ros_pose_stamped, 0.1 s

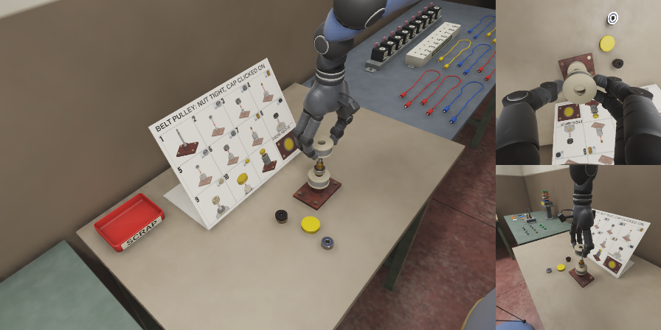R 588 -241 176, 1 0 -100, 35 94 1, 48, tips 0 -35 176, 15 35 177, -15 36 178. Base. Camera 277 385 743, 49 -55 -67, -78 -62 -7
pose: {position: {x: 0.5881, y: -0.2405, z: 0.1759}, orientation: {x: 0.179, y: 0.984, z: 0.002, w: 0.006}}
gripper: {position: 0.0483}
thumb: {thumb_x: 0.0000, thumb_y: -0.0355, thumb_z: 0.1760}
index: {index_x: 0.0152, index_y: 0.0351, index_z: 0.1773}
middle: {middle_x: -0.0152, middle_y: 0.0356, middle_z: 0.1777}
base: {forward: 0.0000, left: 0.0000, turn_left: 0.000}

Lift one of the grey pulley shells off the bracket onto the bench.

pose: {position: {x: 0.5832, y: -0.2072, z: 0.1865}, orientation: {x: 0.179, y: 0.984, z: 0.001, w: 0.005}}
gripper: {position: 0.0336}
thumb: {thumb_x: 0.0000, thumb_y: -0.0228, thumb_z: 0.1730}
index: {index_x: 0.0152, index_y: 0.0255, index_z: 0.1754}
middle: {middle_x: -0.0152, middle_y: 0.0250, middle_z: 0.1756}
base: {forward: -0.0001, left: 0.0000, turn_left: 0.000}
